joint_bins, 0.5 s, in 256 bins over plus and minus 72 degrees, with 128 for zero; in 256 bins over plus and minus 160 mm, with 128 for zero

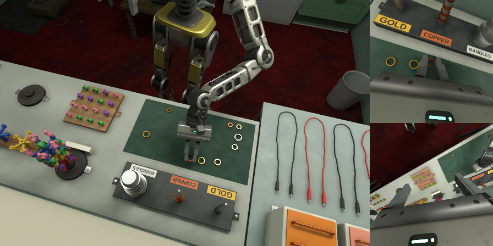R joints 128 4 -96 73 -53 98 -111, 402 35 401, 0 0 -100, 0 100 0, 110. L joints 25 45 -31 92 16 -62 -128, 567 378 40, 66 25 -71, 36 -93 0, 19. Torso joints 465. Base. Camera 799 484 759, -42 -24 -88, -51 86 1

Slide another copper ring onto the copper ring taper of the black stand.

128 128 128 128 128 128 128 255 155 124 130 117 142 114 110 0 128 128 128 128
